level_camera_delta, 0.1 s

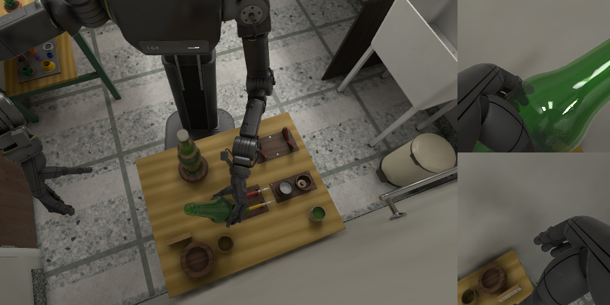R -314 576 133, 75 66 -8, -39 34 -85, 81, tips 13 -10 103, 18 89 104, 3 90 105, -11 90 102, -24 88 86. L -5 795 123, -68 44 -58, -57 19 80, 74, tips 11 5 104, 17 -86 105, 3 -78 106, -11 -79 102, -24 -89 84. Base. Camera 998, 2 93 36, 100 -2 0

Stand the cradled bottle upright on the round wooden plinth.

R500500500500500500500 L468495447495502521485t503461499i500519503m500512498r500507500 B500500500
